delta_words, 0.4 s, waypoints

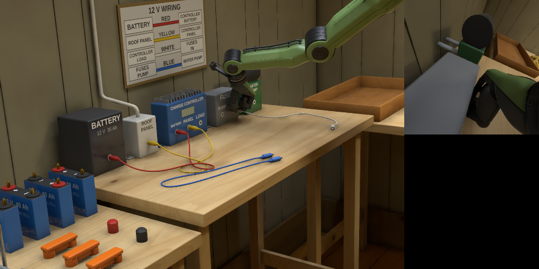R 96 500 2046, -23 97 3, 64 13 76, 0, tips 16 37 105, 19 58 108, 7 44 63, -10 42 56. Base. Camera 530, -2 27 96, 100 6 0

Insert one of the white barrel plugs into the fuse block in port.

R left 17 up 5 away 4 tipnear 2 tipleft 2t505522484i505477482m500501499r500501500 B500500500
